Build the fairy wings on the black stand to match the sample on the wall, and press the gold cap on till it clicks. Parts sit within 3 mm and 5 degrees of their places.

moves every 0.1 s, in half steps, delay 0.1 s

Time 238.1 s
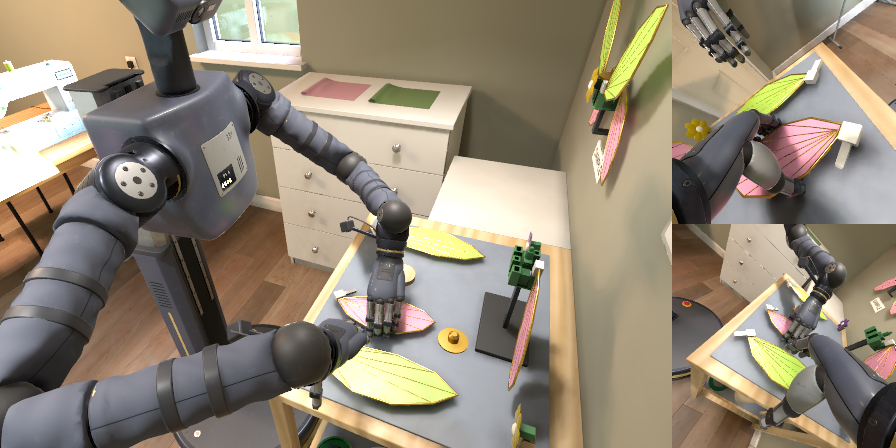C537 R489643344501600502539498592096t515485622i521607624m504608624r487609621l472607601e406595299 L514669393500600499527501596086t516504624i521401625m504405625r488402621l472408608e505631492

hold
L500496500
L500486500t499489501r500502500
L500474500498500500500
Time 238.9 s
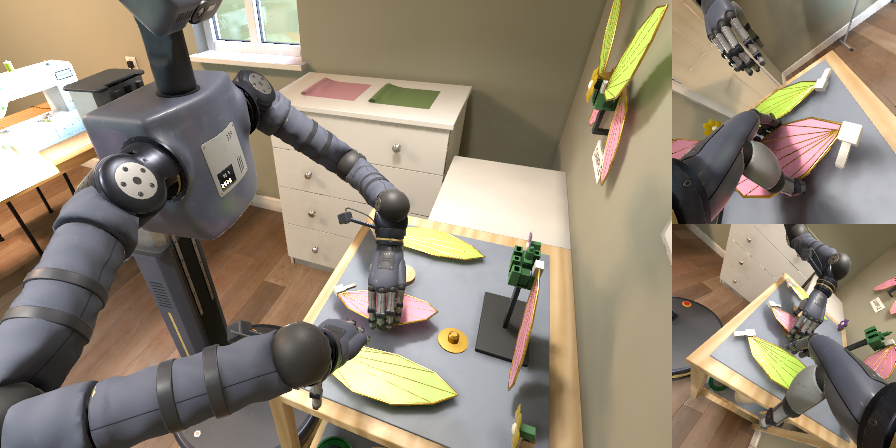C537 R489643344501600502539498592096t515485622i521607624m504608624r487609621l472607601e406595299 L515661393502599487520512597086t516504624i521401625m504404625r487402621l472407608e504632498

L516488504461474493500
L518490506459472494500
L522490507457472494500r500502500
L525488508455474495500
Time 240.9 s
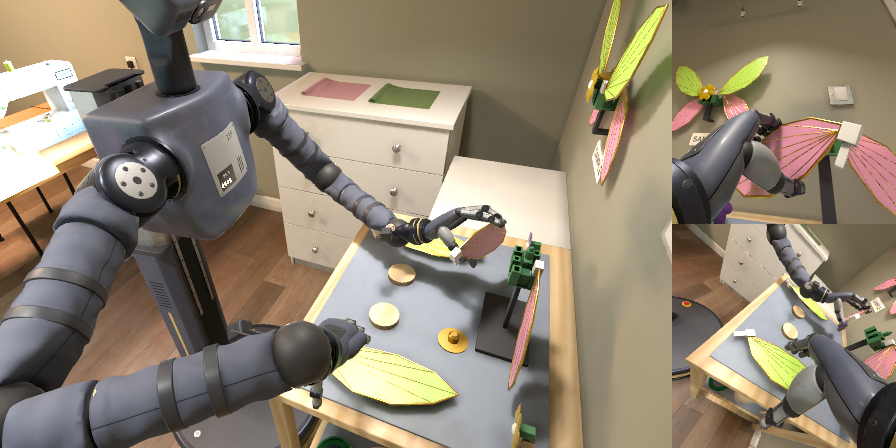C537 R490643345501600502539498592096t515485622i521607624m504608624r487609621l472607601e407595299 L576629408570508429456583465086t515504624i521402625m504405625r488402622l472407608e487645501

R512512522 L554464511466464513500e495514417
R519520532500500502500 L551466507467464515500e495508408
R524526544e535526508 L548470502469464514500e501498407
R527528549 L548476496474468511500
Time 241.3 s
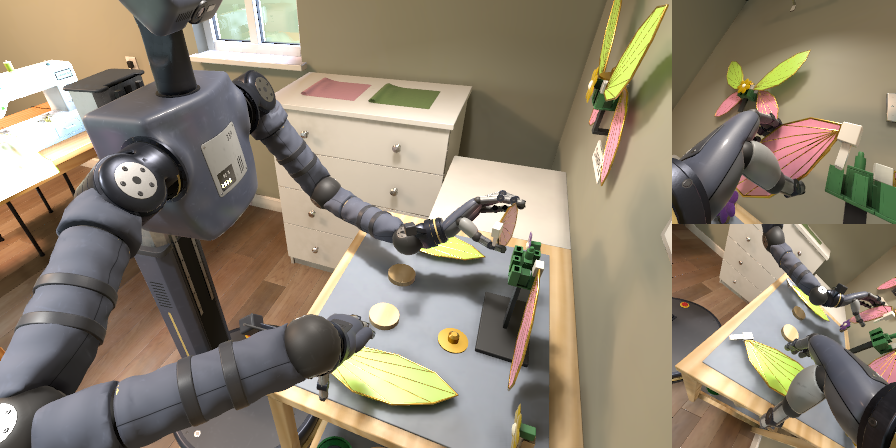C537 R494648353500600502539498592096t515485622i521607624m504608624r487609621l472607601e413600300 L588622411586501449461566436086t515504624i521401625m504405625r488402621l472407608e487647483

R525532549 L548486486481476507500
R522538544 L544498476487484505500
R517540533 L535508475
R512538522 L524516479e525474475
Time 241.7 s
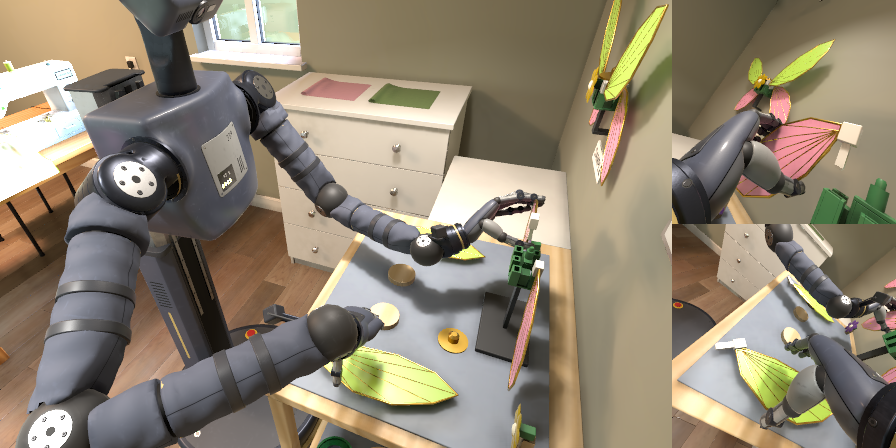C537 R498656361500600502539498592096t515485622i521607624m504608624r487609621l472607601e420608303 L597622406590500457466560427086t515504624i521401625m504405625r488402621l472407608e492641468

R505532511 L514516488e521482493
R501524504 L505512495e512490499
R498512500 L500508500e504496501
R498504500 Lt501490501i499506501r499503501e502498501
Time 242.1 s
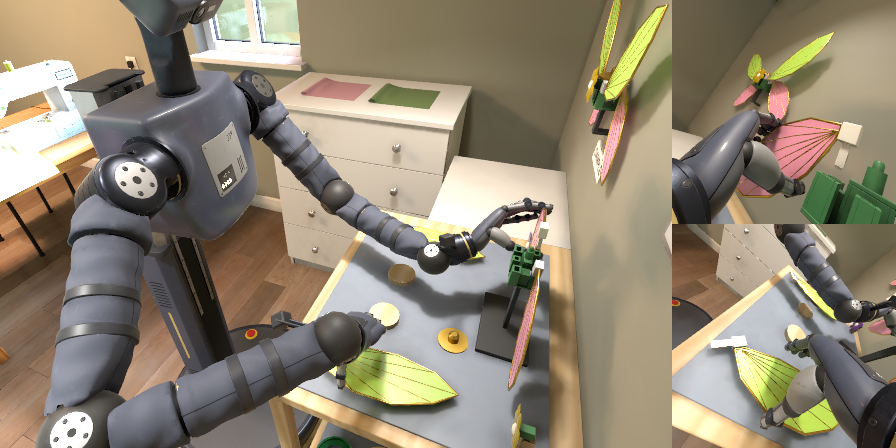C537 R499660362500600502539498592096t515485622i521607624m504608624r487609621l472607601e420610305 L598625405590500457466560427086t515504624i521402625m504405625r488402621l472407608e495638467

hold
R500500500
hold
L500500500r500501500
R500500500
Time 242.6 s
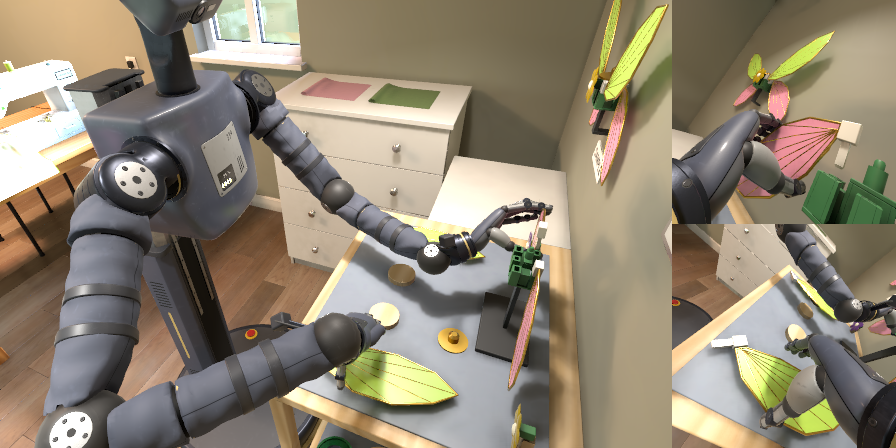C537 R499661362501600502539498592096t515485622i521607624m504608624r487609621l472607601e420610305 L598625405590500457466560428086t516504624i520402625m504405625r487402622l472407608e495638467

R500506500 L498502499503496503500
R500512500 L498504499505494505500
R500522500 L498508499505494505500
R500530500498500500500 L498510499505496503500t499490501i501505501r501502500e505498503
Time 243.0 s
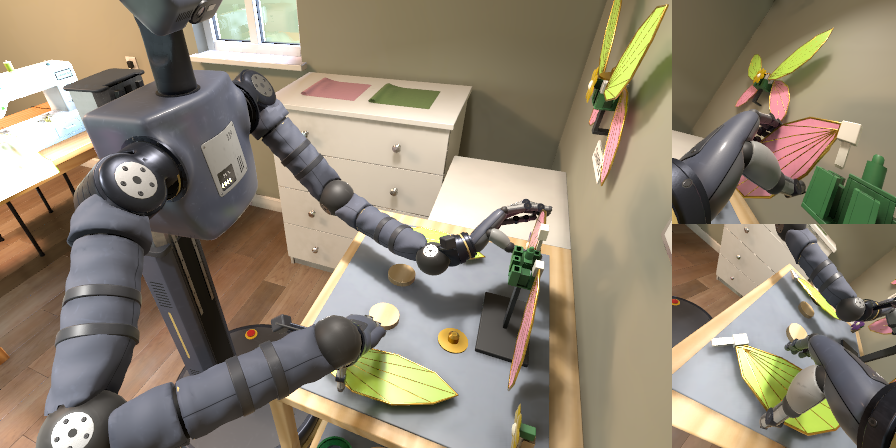C537 R499664362500600502539498592096t515485622i521607624m504608624r487609621l472607601e420611305 L598626405592504461467561428086t516504624i520402625m504405625r487402622l472407608e494638466

R500530500 L498510500e508496508
R500522498 L500508502e508496506
R500512500 L500506502
R500506500
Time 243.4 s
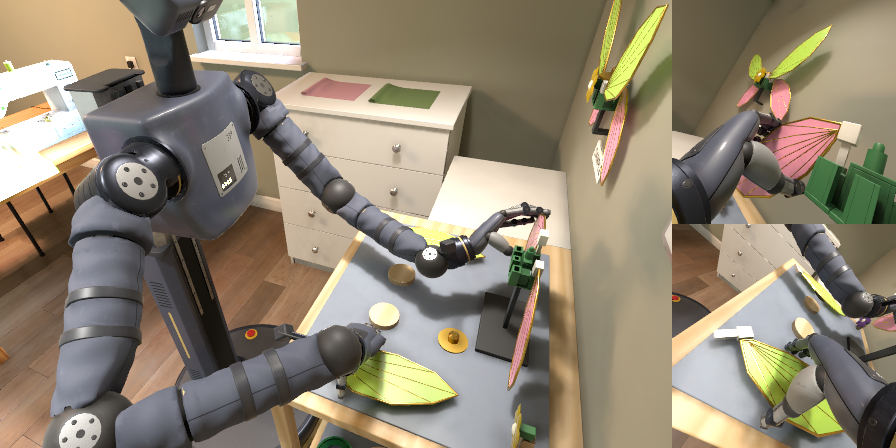C537 R499668361500600501539499592096t515485622i521607624m504608624r487609621l472607601e420613306 L598628405592504461467562429085t516504624i521402625m504405625r488402622l472407608e495638467

hold
L500502500
Rt500504502i500495502m500496502r500494501l500495503
Rt500512502i500488501m500488501r500486501l500490506
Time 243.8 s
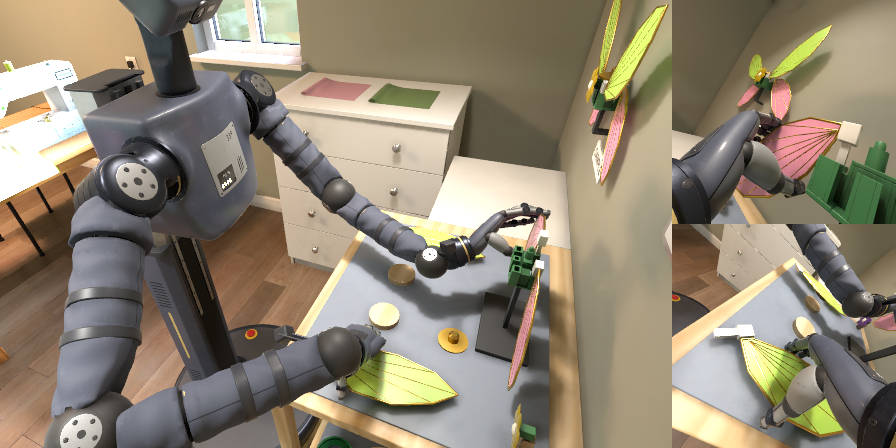C537 R499669361500600501539499592096t515487623i521603625m504606625r487605622l472604603e420613306 L598628405592504461467562429085t516504624i521402625m504405625r488402622l472407608e495637467

Rt500511502i500488501m500488501
Rt500510501i500490500m500488500r500489500l500494503
Rt499501501i500503500m500488500r501502500l500492503
Rm500488500l500491503
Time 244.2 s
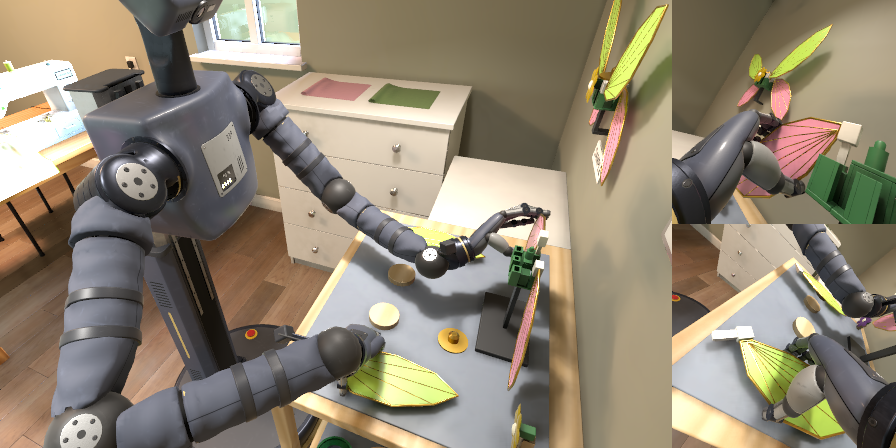C537 R499669361500600501539499592086t516493624i521595626m504593625r487597622l472594607e420613306 L598628405592504461467562429085t516504624i521402625m504405625r488402622l472407608e495637467

Rt499509501i500497500m500503500r501499500l500496501
Rt500516502i500492500m500503500r500499500l500501500
hold
Rm500497500r500498500
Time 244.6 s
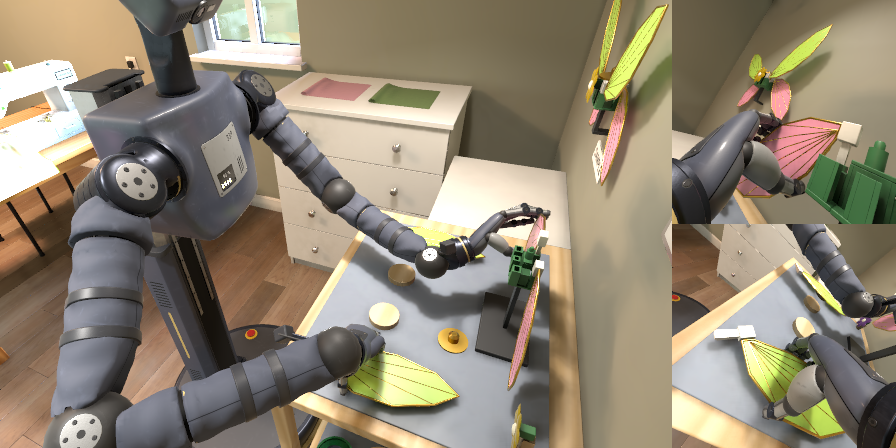C537 R499669361500600501539499592083t515497624i521595625m504595625r488600622l472592608e420613306 L598628405592504461467562429085t516504624i521402625m504405625r488402622l472407608e495637467

Rt500509501l500499500
hold
hold
R498498500 L498502500
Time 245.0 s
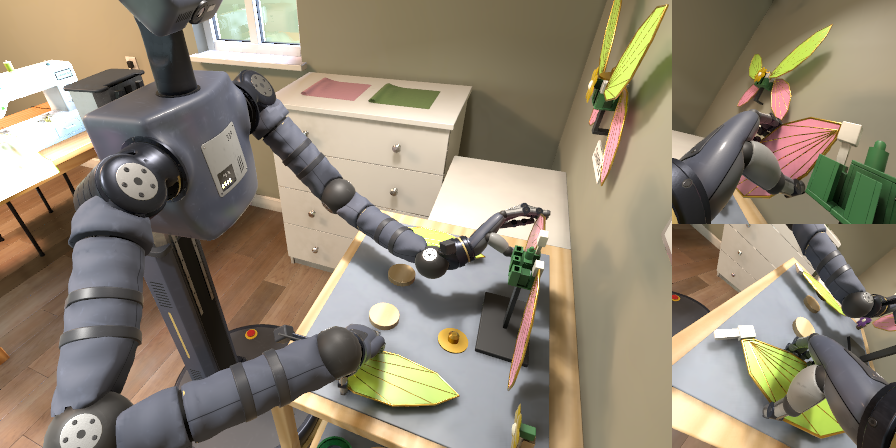C537 R499669361500600501539499592083t515496624i521594625m504594625r488599621l472592608e420613306 L598628405592504461467562429085t516504624i521402625m504405625r488402622l472407608e495637467

R498494500 L498506500
R500486500 L500514500
R502474501501500498500 L500520500500500502500
R508462500500504494500 L500520500
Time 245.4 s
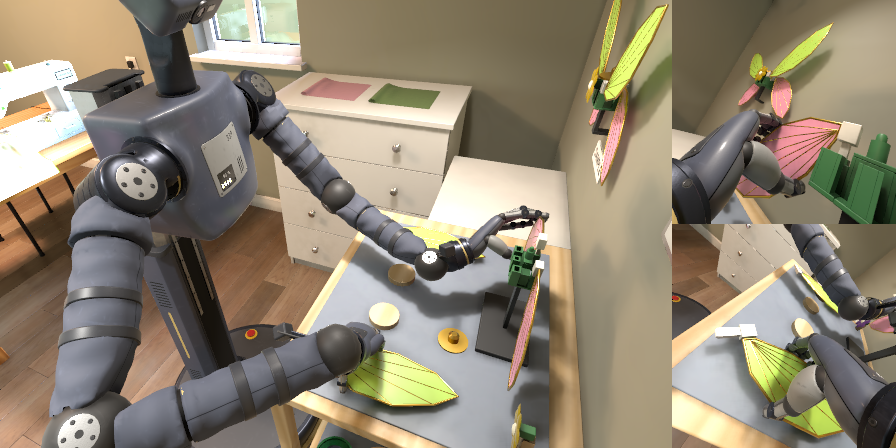C537 R499666362501600502538498592083t516496624i521594625m504594625r488599621l472591608e420612305 L598631405592505461467562429085t516504624i521402625m504405625r488402622l472407608e495638467

R514454498499506488500 L498520500t500493501i500504501
R521452501499508480500 L498514500t500498500i500501500m500501500r500501500
R529452501499512473500 L500510500t500501500i500499500m500499500r500499500l500499500
R533452500498514469500 L498506500t500502500i500498500m500498500r500498500l500498499
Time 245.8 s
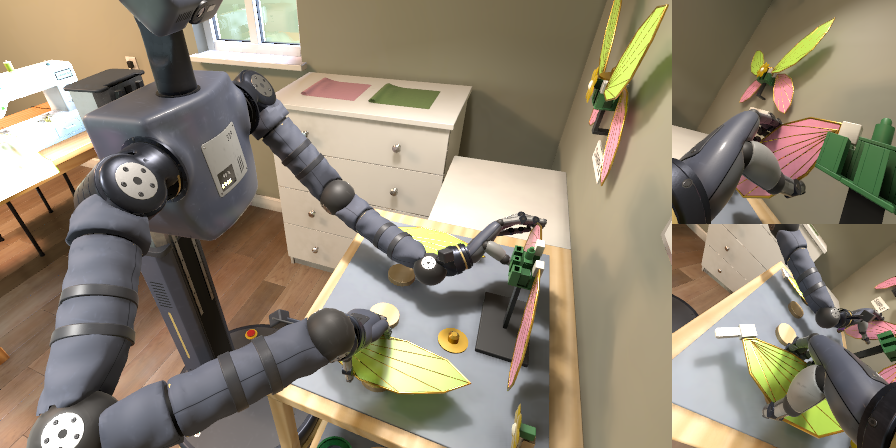C537 R505654361518598500545492589083t516496624i521594625m504594625r488599621l472591608e418609304 L597635405592505461466562429088t516505624i521400625m504404625r488401621l472407608e495638466

R535454501498514469500 L495502503t499503500i500497500m500496500r500496500l500497499
R535454501498514468500 L485498508t499504500i500497500m500496500r500495500l500495498
R535454501498514468500 L477496514500502500500t500509498i500491497m500490499r500490498l499488494
R535456501498514468500 L468496521504506501500t500507498i500495498r500494499l500490495
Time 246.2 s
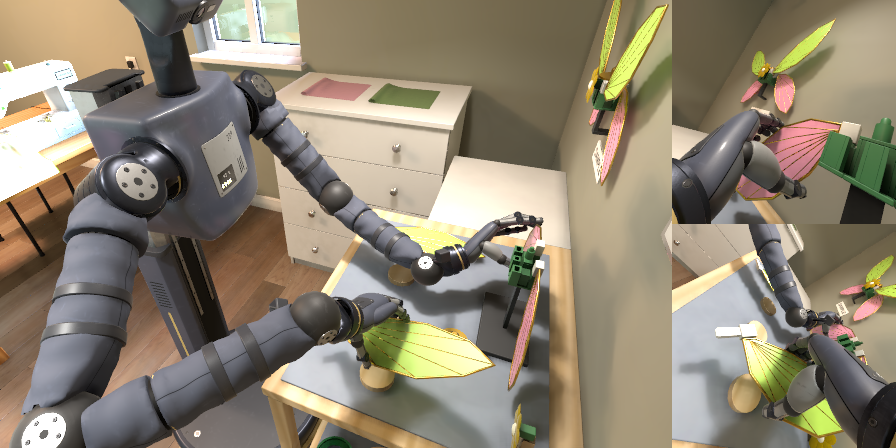C537 R514644361540591495551482584083t516496624i521594625m504594625r488599621l472591608e415607303 L594634407591506460465562430096t515512623i521393623m504395625r488392621l472400604e492640469

R535456501498514468500 L465496525511512503500t500500501i500502501m500498501r500501500l500495497e481530569
R535456501500516467500 L470496528520520505500t500501500i500500499m500497500r500499500l500496498
R536456503500514467500 L476498527528528505500l500497498
R536456503498514468500 L480498528534534504500t500502499
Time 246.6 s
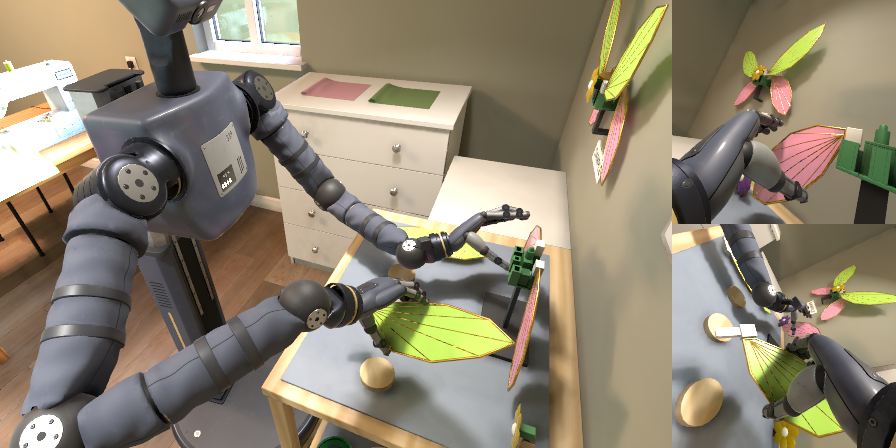C537 R523634361561579489554469578083t516496624i521594625m504594625r488599621l472591608e415610304 L587634412583517447452571448096t516514622i521395624m504392624r488391620l472394601e489646487

R535458501496514468500 L484498527536538505500
R537458501498516468500 L484500527536538505500
R537458501498516468500 L482502527534540504500e518460603
R537458501498514468500 L479504530534542504500
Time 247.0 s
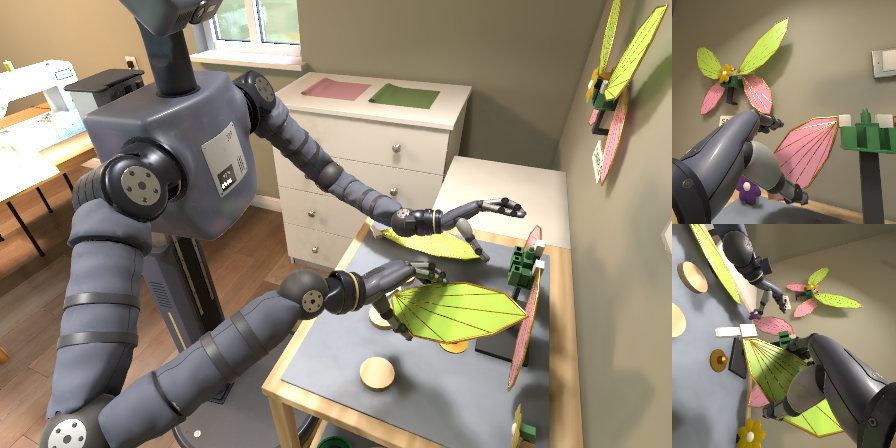C537 R530625361574565481554458573083t516496624i521594625m504594625r488599621l472591608e417620310 L583635417567534434441578480096t515515622i521395625m504391624r488390620l472394601e491641509

R538458503498514468500 L477504533535542501500
R538458503498516468500 L476506535535540499500
R537458501498516468500 L474508536533540500500
R539458500498516468500 L472510536532542498500
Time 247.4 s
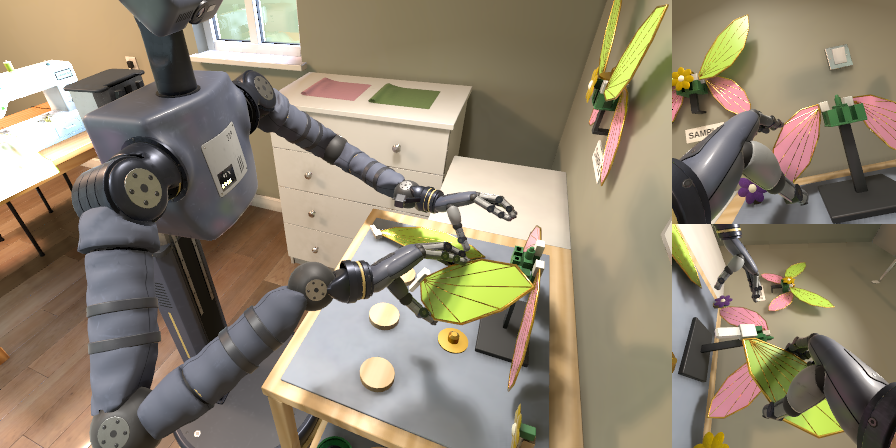C537 R540614361586542471550445567083t516496624i521594625m504594625r488599621l472591608e422634321 L576637425543555428442577524096t515515622i521395625m504391624r488390620l472394601e494628528

R540458502496514468500 L471512539534542495500
R540458502496514468500 L467516540534542495500
R538458503498516468500 L465514540534542495500
R538460503498514468500 L465516540533542493500
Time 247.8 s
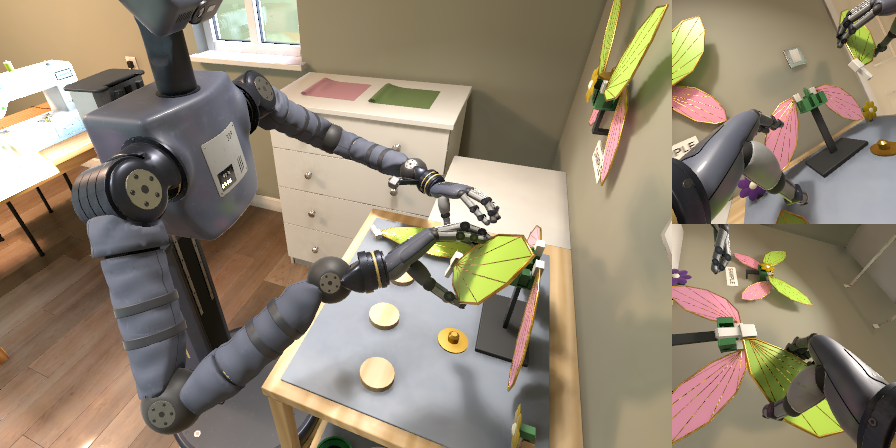C537 R548605361589523462544436563083t516496624i521594625m504594625r488599621l472591608e429645337 L569641432525569433455570556096t515515622i521395625m504391624r488390620l472394601e491625535

R538462503498514469500 L465516540531542494500
R539468500499512473500 L462516539533542493500e513464519
R543474499498510476500 L462516539533540493500e515460519
R547484496497508482500 L462516539533540493500
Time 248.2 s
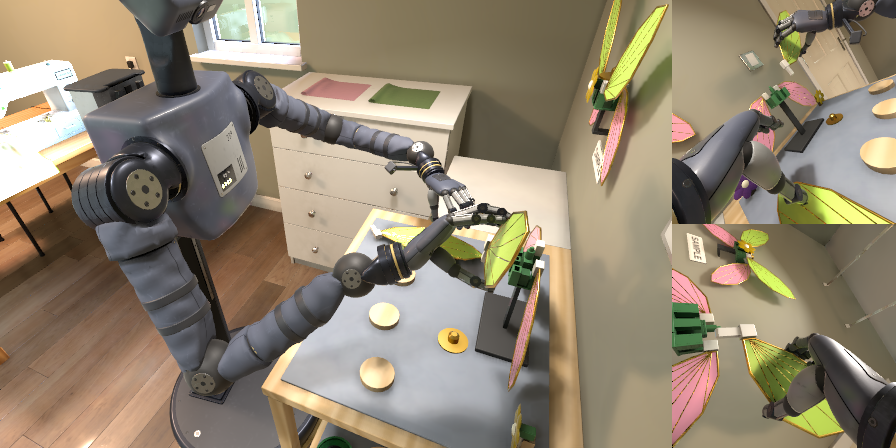C537 R558597361588503453535428560083t516496624i521594625m504594625r488599621l472591608e438651356 L559645443509585449484552584096t515515622i521395625m504391624r488390620l472394601e493618539

R548498496499506490500 L462518539535540493500
R542508495t499509501i499495501m501498500r500497501 L464516536535540493500
R532516498500500498500 L463516534535542493500
R518516497 L465516532536542495500
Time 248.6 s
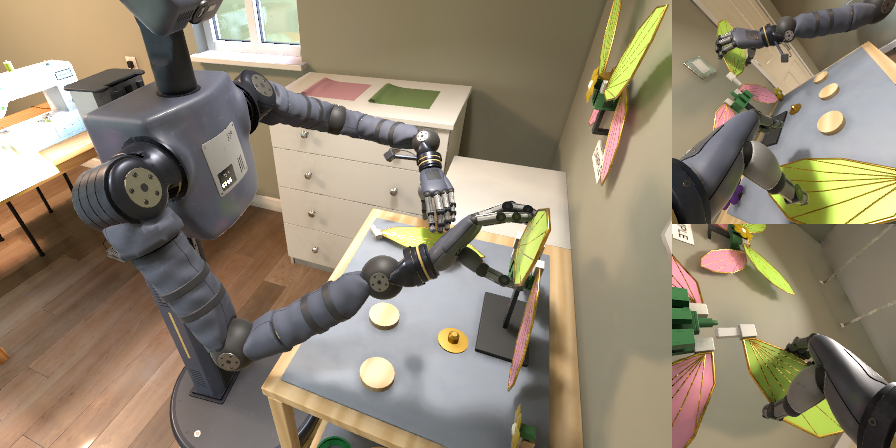C537 R566598360587500451533427560083t516496624i520594625m505593625r488598622l472591608e445651364 L551649451502595468511531594096t515515622i521395625m504391624r488390620l472394601e496612540

R506514499 L467514531534540497500
R500508500 L470518528532536498500
L475522525528532497500
L482528517520524499500
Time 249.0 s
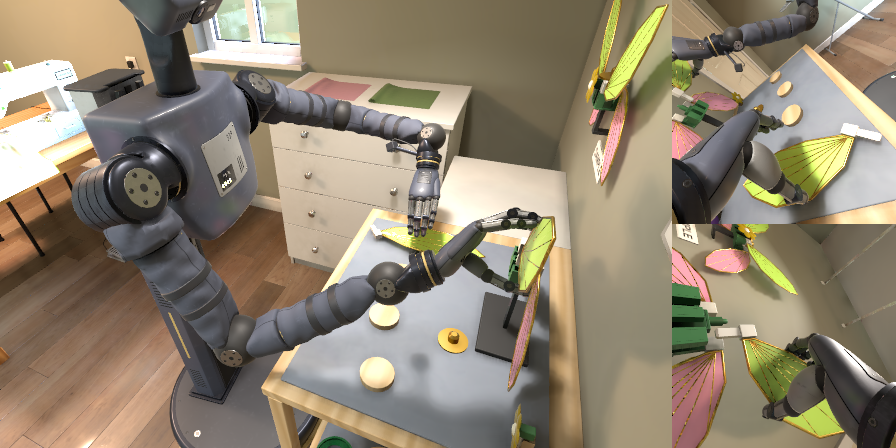C537 R567600360587499451533427560083t516496624i520594625m505593625r488598622l472591608e445651366 L545654458500600492538508592096t515515622i521395625m504391624r488390620l472394601e500609537

R500500500 L488532511513516501500
L495530505506508500500
L496522501
L498512499
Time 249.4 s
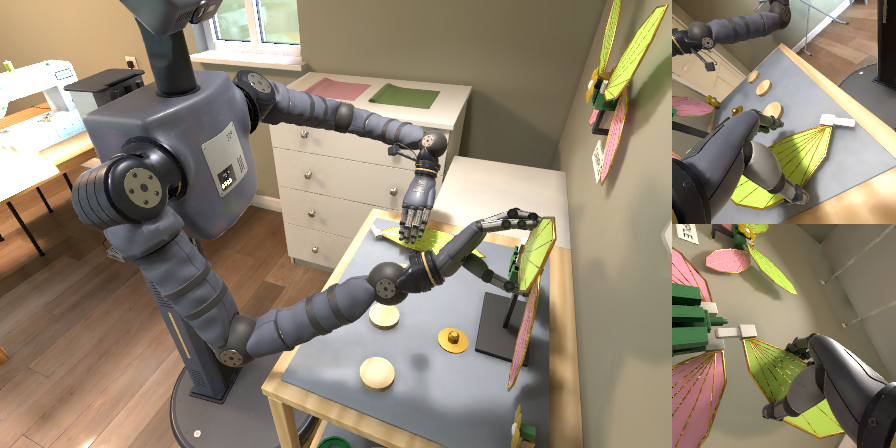C537 R567600360587500451533427560083t516496624i520594625m505593625r488598622l472591608e445651366 L543660460499600498544502590096t515515622i521395625m504391624r488390620l472394601e501611535

hold
hold
L500500500
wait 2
R500502498 L502506500502500500500
R499506496 L503514497
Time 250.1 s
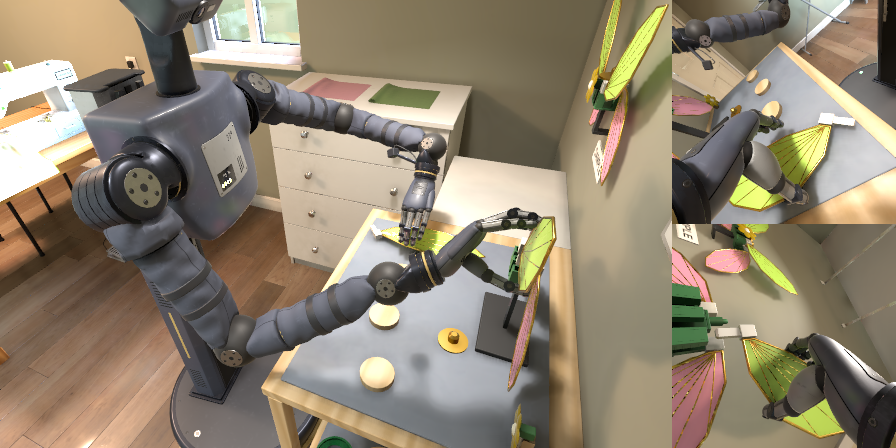C537 R567600360587500451533427560083t516496624i520594625m505593625r488598622l472591608e445651365 L543661460499600498544502590096t515515622i521395624m504391624r488390620l472394601e501611535

R499512496t498509501i500495501m499499500r501499500 L503524497
R500514498 L503532497502502500500e502504493
R500512500 L502530500
R500510500 L502522500
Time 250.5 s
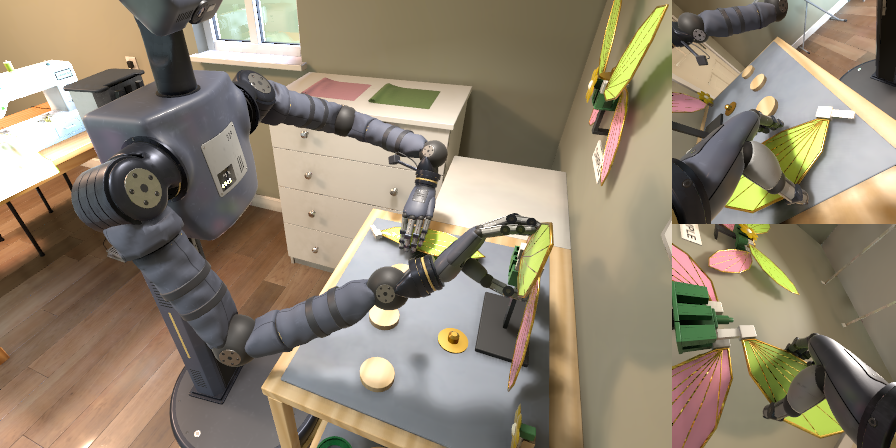C537 R567603359587500451533427560083t515496624i521594626m504594625r488599622l472591608e444651367 L544667460499600499545501589096t515515622i521395624m504391624r488390620l472394601e502612533

L498516500
R500502498
L500502500
Rt500509501r500498500 Lt500496502i500505501m500505501r500505501l500503502
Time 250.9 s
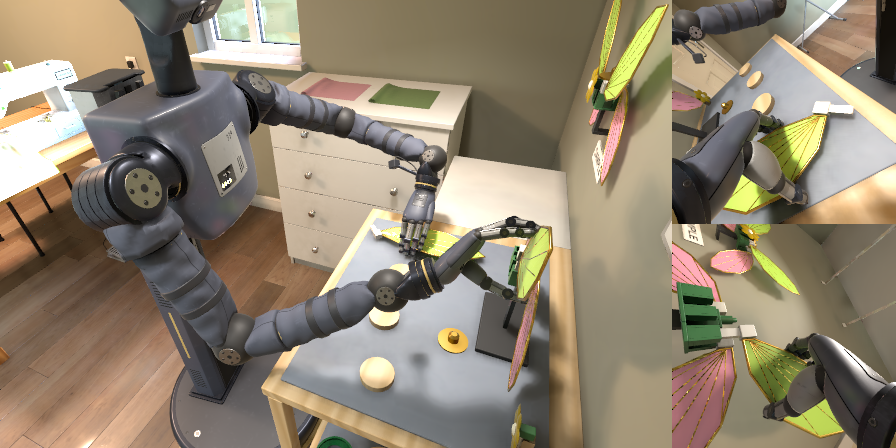C537 R567604359587500451533427560083t515496624i521595626m504594625r488599622l472591608e443652367 L544669460499600499545501589096t515515622i521395624m504391624r488390620l472394601e501613533

Lt500489503i500513501m500513501r500513501l500509505
Lt500489502
R500500500 Lt500491501i500508499m500511501r500512500l500506503
Lt500499500i500495499m500513500r500501500
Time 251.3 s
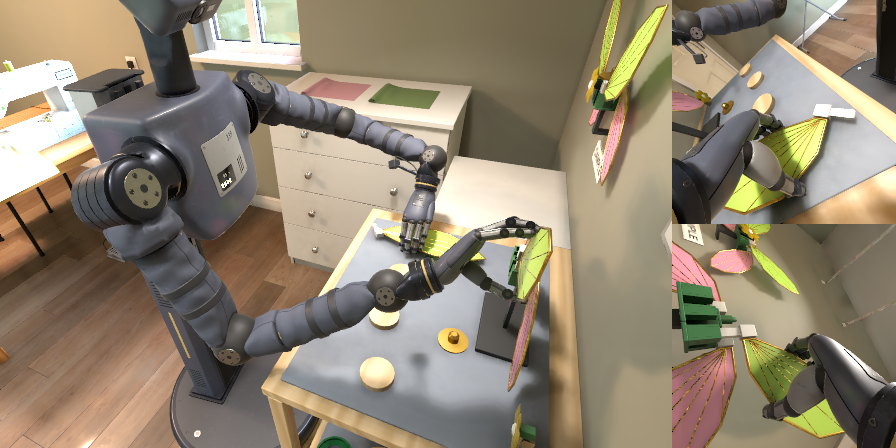C537 R567604359587500451533427560083t516496624i521595626m504594625r488599621l472591608e443652367 L544669459499600499545501589087t516506624i521407625m504400625r488403621l472402606e501613533

hold
Lm500513500l500504502
Lt499494501i500503500m500499500r500501500l500505502
Lt499489502i500507501m500499501r500502500
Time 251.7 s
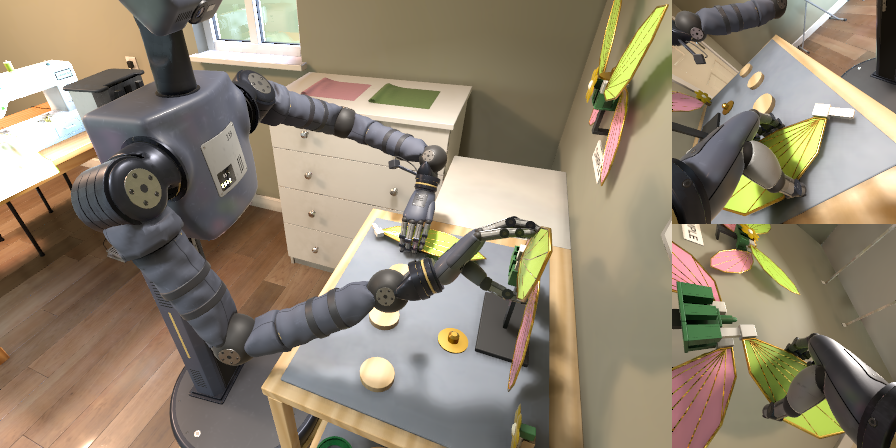C537 R567604359587500451533427560083t516496624i521595626m504594625r488599621l472591608e443652367 L544669459499600499545501589086t516506624i521402625m504408625r487402621l472406608e501613533

Lt500488502i500507501
Lt500490501m500502500r500503501l500501501
Rr500497501 Lm500502500
Lm500503500
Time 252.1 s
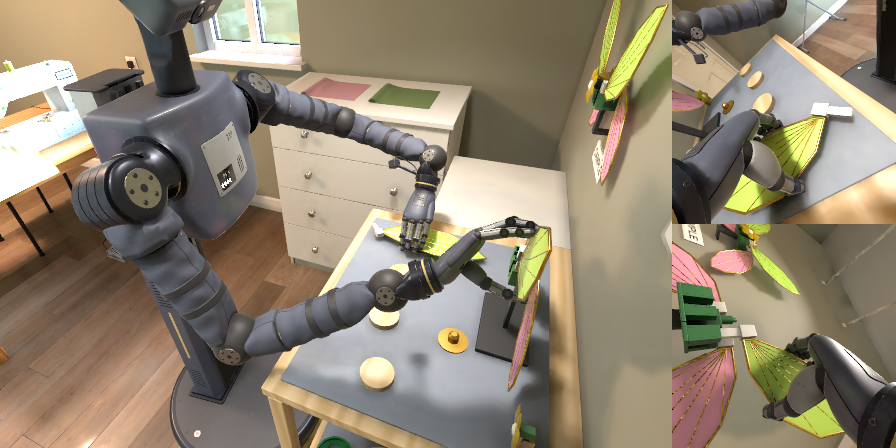C537 R567604359587500451533427560083t516496624i521594626m504594625r488598622l472591608e443652367 L544669460499600499545501589081t516503624i521406626m504407625r487402622l472409609e501613533

Lt499492501
Rr500499500
hold
R500504500 L500500500
R500508500 L500496500
R502514501499498502500 L500486500
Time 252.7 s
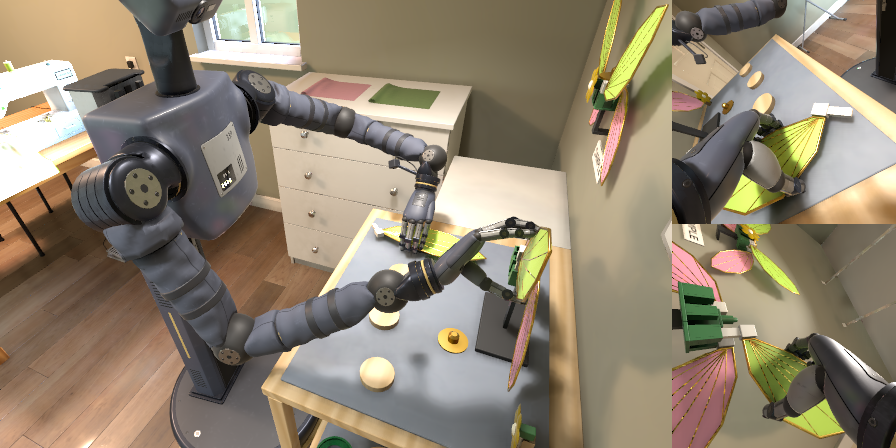C537 R567605359587500451533427560083t516496624i521594626m504594625r488599622l472591608e443652367 L544668460499600499545501589081t516503624i521407626m504407625r487402622l472409609e501613533

R502518501497496503500 L501474498500498498500
R502520500 L504462493495496495500
R502518500498496500500t499507501i500496501m501499500l500499501 L509454487489494490500
R500512502t500502500i500499500m500499500r500499500l500500501 L516450481484490486500
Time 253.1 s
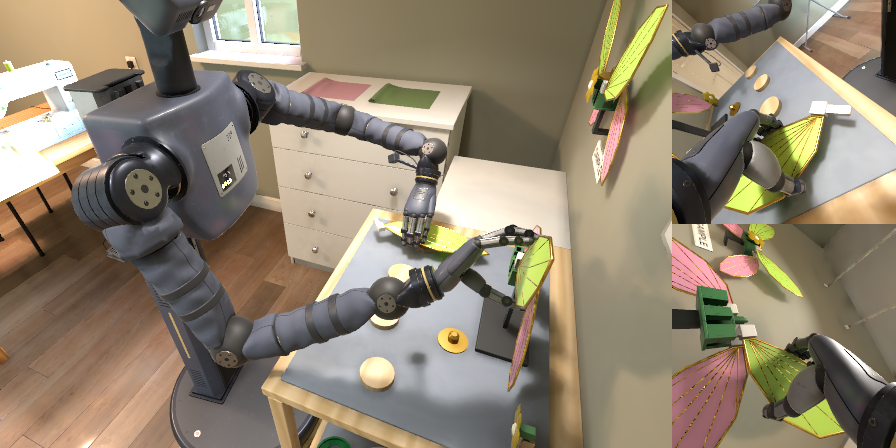C537 R568609359589500454533429562083t516496624i521595626m504594625r488599622l472591608e442652365 L545661458503600495543503590081t516503624i521407626m504407625r487402622l472410609e501611535

R500508502t500499500i500501500m500501500r500501500l500501500 L519450477479488481500
R498504500t500498500i500502500m500502500r500502500l500502499 L522450472476486479500
R493502504t500497500i500503500m500504500r500504500l500504499 L524450471476486477500
R484500508t500496500i500504500m500505500r500505500l500505498 L524452471475486475500
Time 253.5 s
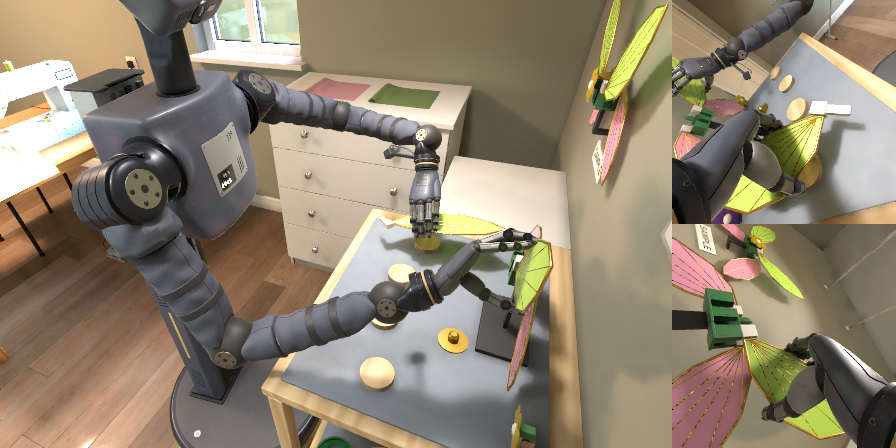C537 R567610360589500454532429562089t516493624i521597625m504596626r488601622l472592608e441652366 L551650452520596480534512593081t516503624i521407626m504407625r487402622l472410609e498610539

R472502511502500501500t500491498i500510498m500512499r500511497l500512494 L524454471475486475500
R458512505505496505500t500492498r500507498l500513493 L523452469473484476500
R449526493513490509500t499508501i500494500m500494500r500494500l500496502 L523452469473484476500
R447544470521484517500t499513502i500489501m500487500r500489502l500495503 L523452469476486477500e491502506
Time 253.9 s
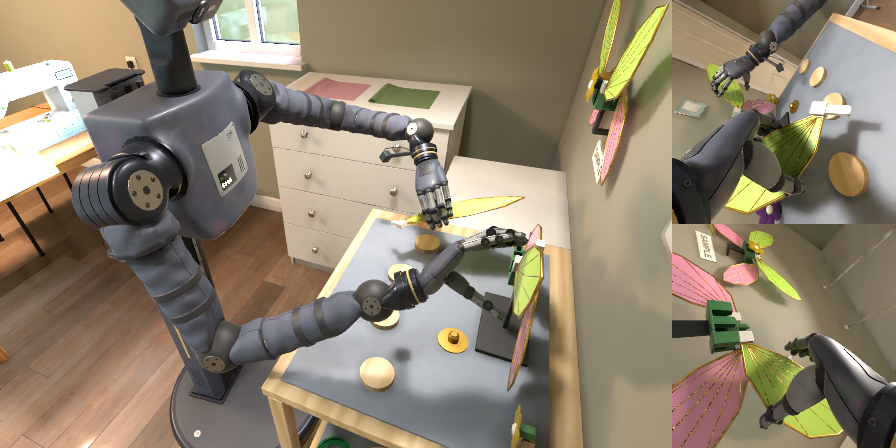C537 R559613361590505457533427560096t515487623i521604625m504604625r488607620l472603603e433654362 L557639445540585466527525593081t516503624i521407626m504407625r487402622l472410609e495611541

R452558448527482524500t500513502i500491501m500488500r500491501l500494503 L523454467476486477500e495504503
R461566436532480529500t500513500i500489500m500488500r500488501l500492503 L525454467475484475500
R468564432535480532500t500512500i500487500m500488500r500488500l500491503 L525456467475484475500
R480556431536484534500t500512500i500488500m500488500r500488500l500491502 L525454469473486476500
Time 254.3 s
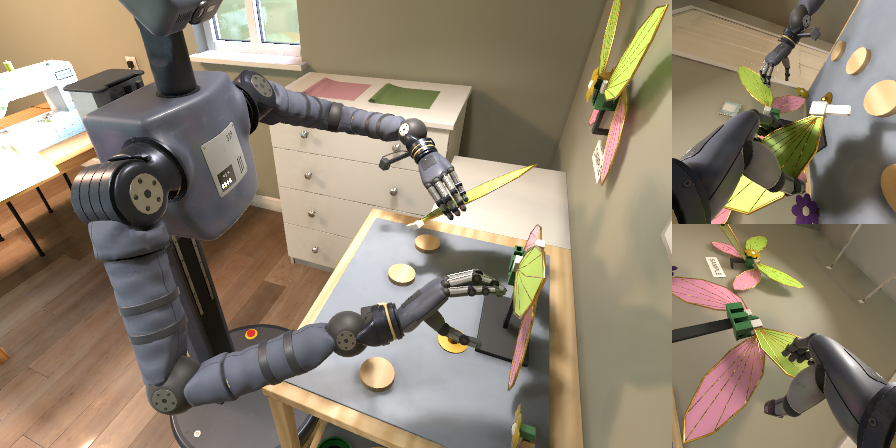C537 R550628349591533475541422548066t515506624i521587625m504586625r488591622l472591609e419647337 L563628437558570457521537590081t516503624i521407626m504407625r487402622l472410609e494613541

R494546436534490537500t500512500i500488500m500488500r500488500l500487501 L523454467473486476500
R507536440533496539500t500511500i500488500m500488500r500488500l500488500 L525456469475484475500
R515526445531500542500t500510500i500488500m500488500r500488500l500489500 L525456469476486477500
R521518451529506542500t500509500i500489500m500493500r500488500l500489500 L525456467476486477500
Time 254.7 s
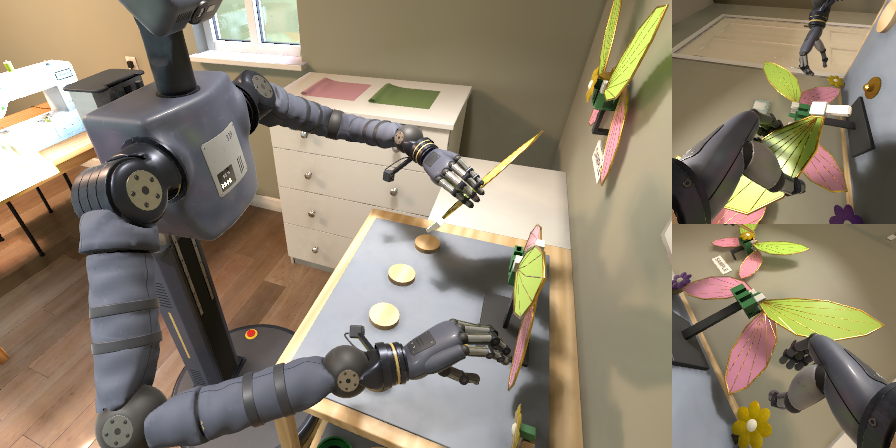C537 R550637336578562491561427530037t515519624i521572625m504571625r488576622l472575609e420630317 L569618430573549453520551584081t516503624i521407626m504407625r487402622l472410609e495618537

R524510459527512543500t500509500i500495500m500495500r500490500l500495500 L525456467475484475500t498492501r501502500
R525504467524516544500t500499500i500499500m500499500l501495500 L526454466475484475500
R524500473519520543500t500504499i500497500m500496500r500497500 L526456466475484475500
R520500482515524542500t500501500i500499500m500499500l500498500 L526456466475484475500
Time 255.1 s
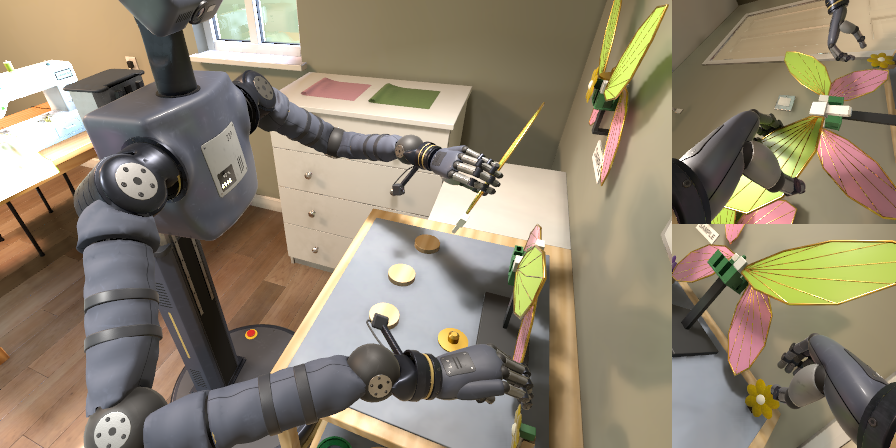C537 R555640328554584497584447509027t515525624i521566625m504566625r488566622l473568609e430616310 L575607423585526455521562575081t515503624i521407626m504407625r488402621l472410609e494631523

R517500487513526542500t500506499i500498499 L526458466476486477500
R514498490513530542500t500502500i501500500m500500501 L528460464476486479500
R511500495510530541500t500502500i500498500m500499500 L532466463479486481500
R510502498507530535500t500505499i500496499m500497499 L536480462486490485500
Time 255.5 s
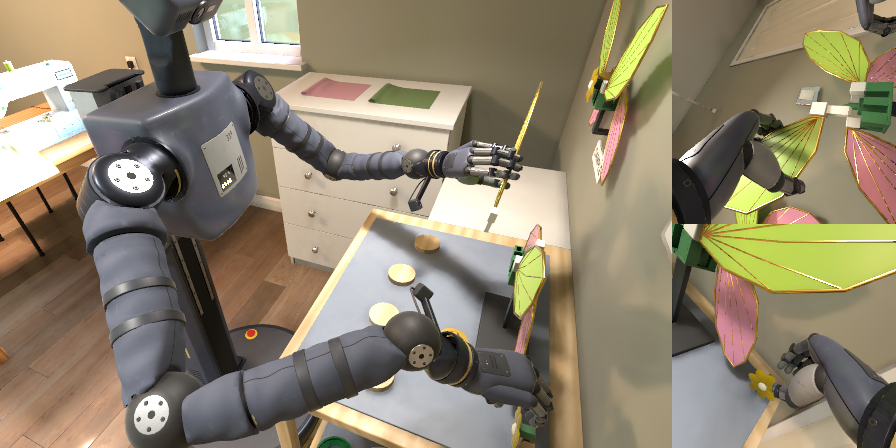C537 R557641326524597497596476486021t515529624i521564625m504565626r488566622l472567609e444613313 L582598415592505462523571566081t515503624i521407626m504407625r488402621l472410609e495638507

R514504497504528532500t500500501i500501500m500500499 L536494462491494490500
R521510495502520524500m500501500 L531508469
R525512494502514514500 L523516478
R521512495500508506500t500499500 L514516488500500498500
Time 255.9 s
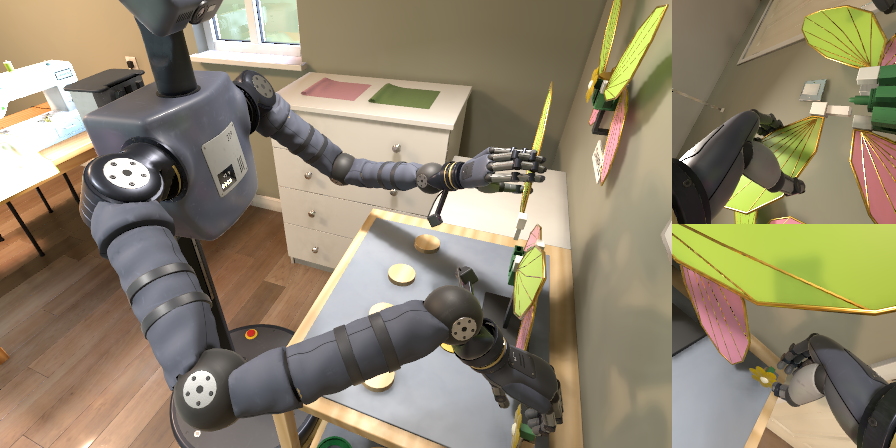C537 R561643325505600498595495469021t515529625i521565625m504565625r488566622l472567609e456610319 L590599408593499464525573564081t515503624i521407626m504407625r488402621l472410609e500635500

R515510496 L505512497
R509506496500500500500 L500508500
hold
Lt500492501
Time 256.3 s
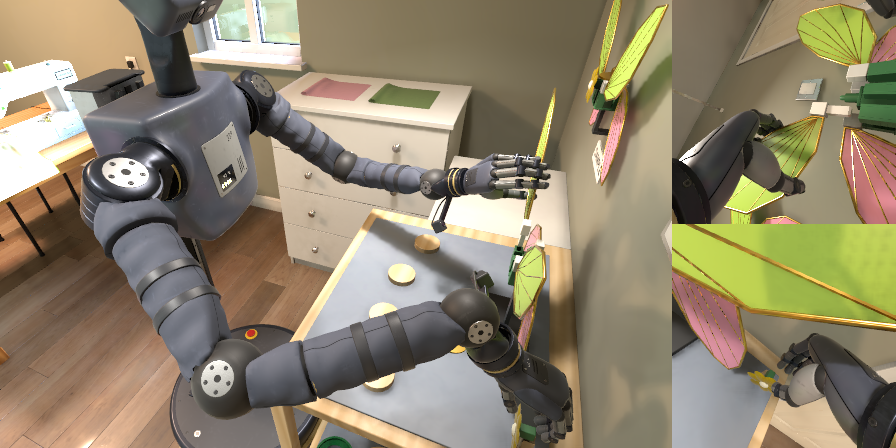C537 R563644324505600498595495469022t515529625i521565625m504565625r488566622l472567609e458610321 L590600408593498464525573563081t516503624i521407626m504407625r488402621l472410609e501634501

hold
hold
R498506500 L500502500
R498514500 L500506500
R498524500 L502510500
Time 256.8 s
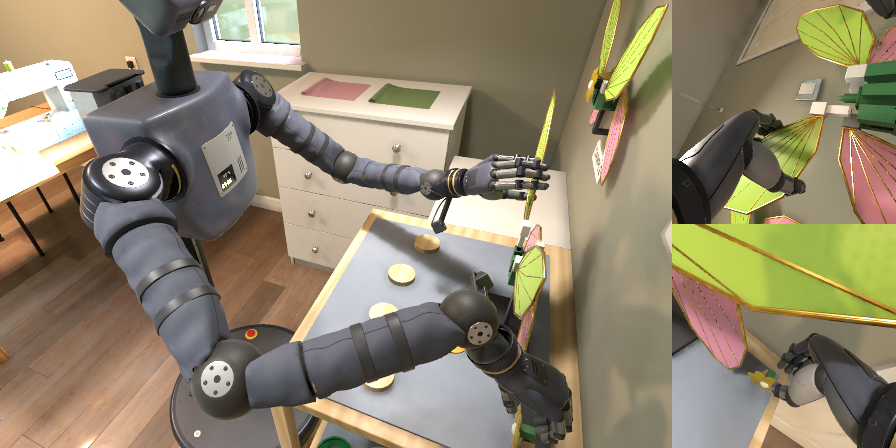C537 R562646324505600498595495469022t515529625i521565625m504565625r488566622l472567609e458611321 L590601408593499464525573564081t516503624i521407626m504407625r488402621l472410609e501634501

R499532502 L502512500
R499532502 L500510500
R500524500e496502499 L500508500
R500514500 L500506500
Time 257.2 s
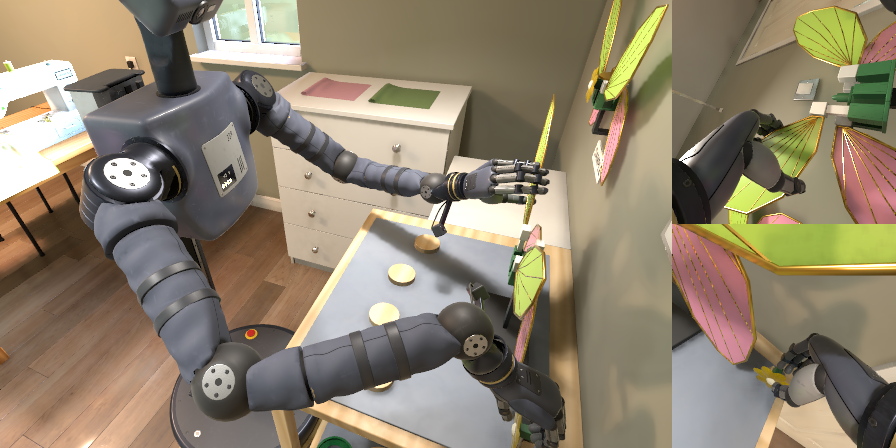C537 R562652325505600498595495469022t515529625i521565625m504565625r488566622l472567609e457613321 L590604408593499464525573564081t516503624i521407626m504407625r488402621l472410609e501634501

hold
L498500500
Rt500505500i500497500m500496500r500496500l500495500
Rt500506500i500496500m500495500r500495500l500494500
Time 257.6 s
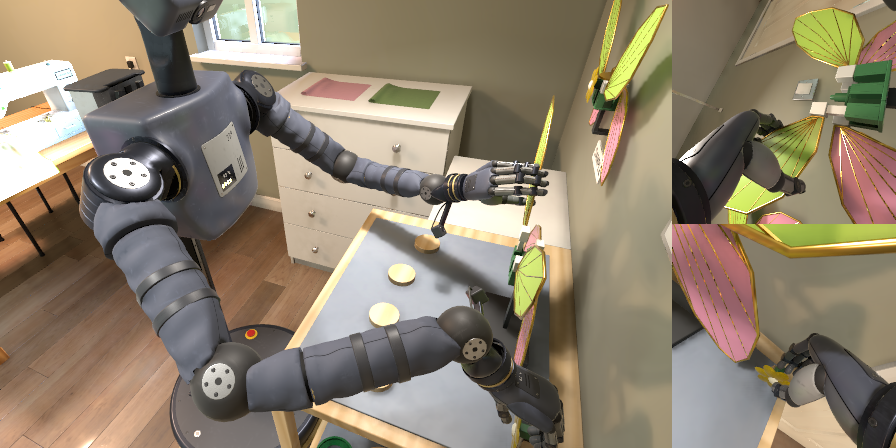C537 R562653325505600498595495469020t515530625i521565625m504564625r488565622l472566609e457613321 L590604408593499464525573564081t516503624i521407626m504407625r488402621l472410609e501634501

Rt500506500i500495500m500495500r500495500l500494500 L500500500
Rt500505500i500495500m500495500r500495500l500494500
Rt500505500i500495500m500495500r500495500l500494500
Rt500505500i500495500m500495500r500495500l501494500
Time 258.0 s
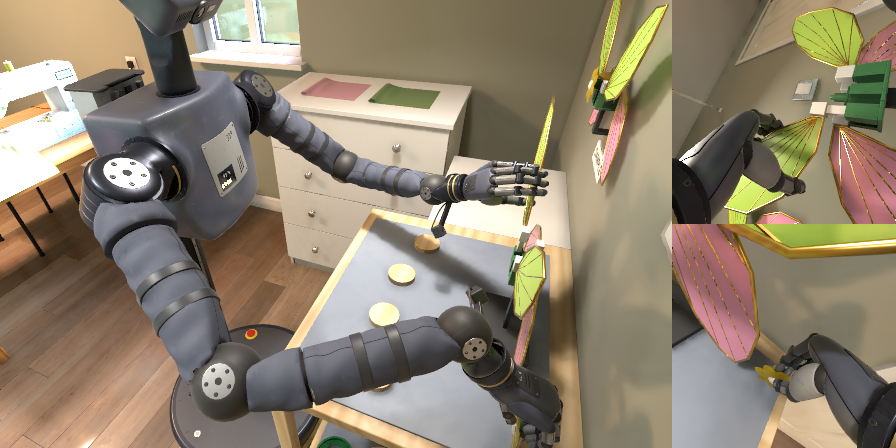C537 R562653325505600498595495469006t515537625i521558625m504557625r488558622l472558610e457613321 L590604408593498464525573564081t516503624i521407626m504407625r488402621l472410609e501634501

Rt500505500i500495500m500495500r500495500l501495500
Rt500501500i500498500m500495500r500495500
Rt500506498i500498499m500499499r500495500
Rt501511496i500496498m500499498
